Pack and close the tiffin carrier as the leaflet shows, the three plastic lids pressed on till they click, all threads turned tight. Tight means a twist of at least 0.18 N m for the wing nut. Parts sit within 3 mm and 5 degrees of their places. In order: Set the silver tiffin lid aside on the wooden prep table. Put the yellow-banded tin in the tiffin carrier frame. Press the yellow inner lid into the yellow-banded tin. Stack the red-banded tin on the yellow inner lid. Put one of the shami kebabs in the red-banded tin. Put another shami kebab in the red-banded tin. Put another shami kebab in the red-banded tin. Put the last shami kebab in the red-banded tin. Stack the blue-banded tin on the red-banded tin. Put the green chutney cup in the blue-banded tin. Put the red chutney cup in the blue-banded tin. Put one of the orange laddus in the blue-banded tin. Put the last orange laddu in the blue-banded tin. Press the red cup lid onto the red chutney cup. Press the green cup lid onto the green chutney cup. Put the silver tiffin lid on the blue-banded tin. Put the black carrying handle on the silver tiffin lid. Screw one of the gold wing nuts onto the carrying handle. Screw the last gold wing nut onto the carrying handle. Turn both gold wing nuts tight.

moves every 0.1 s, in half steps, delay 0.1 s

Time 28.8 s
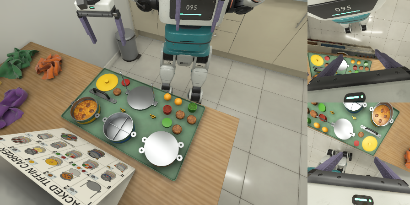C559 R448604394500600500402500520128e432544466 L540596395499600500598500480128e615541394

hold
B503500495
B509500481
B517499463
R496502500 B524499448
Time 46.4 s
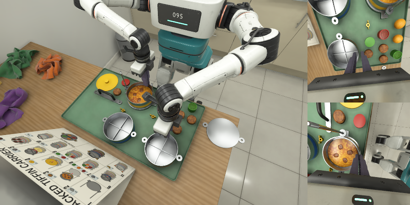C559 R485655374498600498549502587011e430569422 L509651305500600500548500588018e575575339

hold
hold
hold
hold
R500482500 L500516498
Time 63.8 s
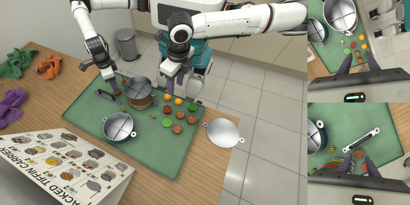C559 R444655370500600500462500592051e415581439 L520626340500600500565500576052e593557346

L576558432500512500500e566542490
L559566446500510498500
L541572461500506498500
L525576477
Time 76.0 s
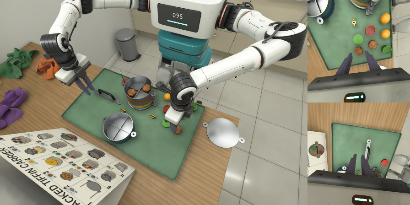C559 R420639354500600500548500588018e422575430 L519651313500600500554500584052e589572339

L500522500
L500508500500500500500
hold
hold
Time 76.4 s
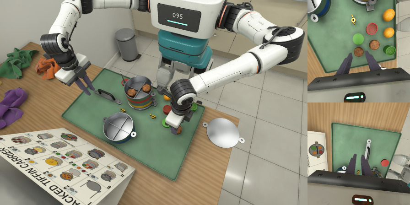C559 R420639354500600500548500588018e422575430 L519656313500600500555500584052e589574338

L500516502
L500532502
L500536500
L500530500
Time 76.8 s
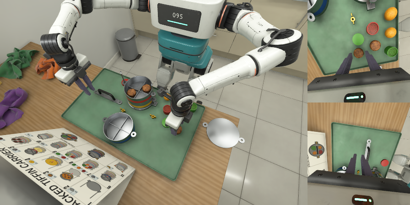C559 R420639354500600500548500588018e422575430 L519660313500600500555500584052e589576338

L500516500
hold
hold
L500500500500500500489
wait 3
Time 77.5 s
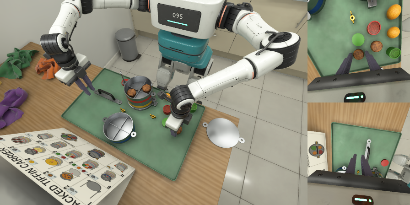C559 R420639354500600500548500588018e422575430 L519663313500600500555500584052e588578337

hold
L500500500500500500497
hold
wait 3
L500482500
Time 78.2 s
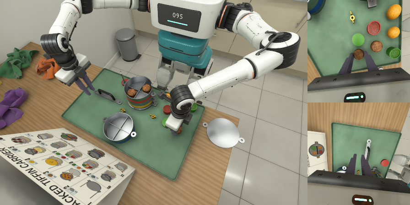C559 R420639354500600500548500588018e422575430 L519663313500600500555500584042e588578337

L498460500
L496426502500502500500
L490398510500506500500
L473384525500514500500e481446520
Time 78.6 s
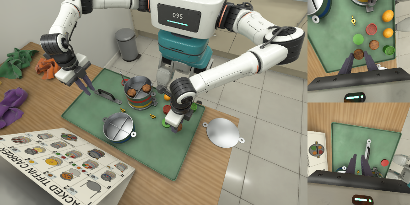C559 R420639354500600500548500588018e422575430 L519651313500600500556500583042e589574338

L453388543500522498500
L432408560500532498500
L418428574500540500500
L410440582500544500500
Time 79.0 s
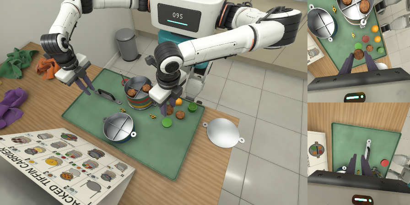C559 R420639355500600500548500588018e422575430 L507629324500600500571500571042e581564342

L408448584500546500500
L410462584502546500500e415484538
L416480578502542500500e421492540
L432516560500534502500
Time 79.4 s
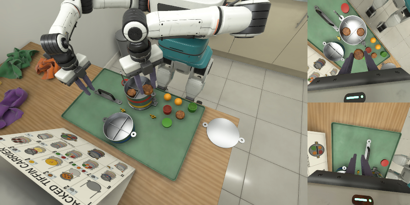C559 R420639354500600500548500588018e422575430 L488619342501600500590499543042e564560349

L453554541500522502500
L475578521500512500500
L490584508
L498570502
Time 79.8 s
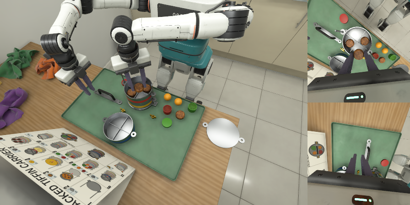C559 R420639354500600500548500588018e422575430 L479629350501600500596499529042e553564352

L500548498500500502500
L502524500
L502506500
hold
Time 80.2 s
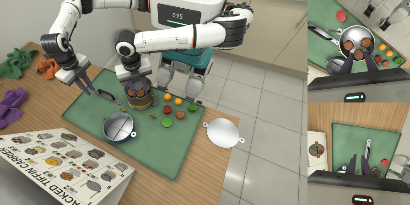C559 R420639354500600500548500588018e422575430 L479640350500600500596500529042e554569350

hold
L498508498
L498520498
L500528500
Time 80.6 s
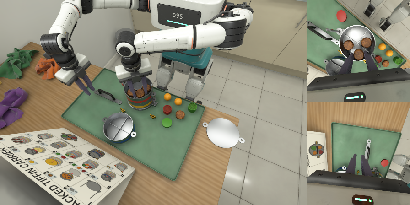C559 R420639355500600500548500588018e422575430 L479641350500600500596500529042e554569350

L500530502
L500524500
L500516500500500500506
hold
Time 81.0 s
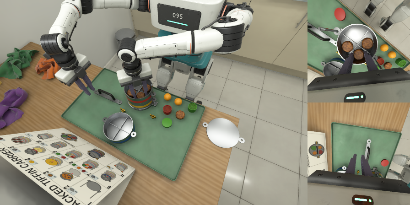C559 R420639354500600500548500588018e422575430 L478647350500600500596500529042e553572349

hold
hold
hold
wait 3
L500484500
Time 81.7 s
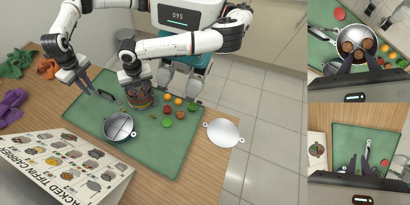C559 R420639354500600500548500588018e422575430 L479647350500600500596500529048e553572349

L500462500
L500428500e504464514
L500402500e503454520
L506388498e505452522
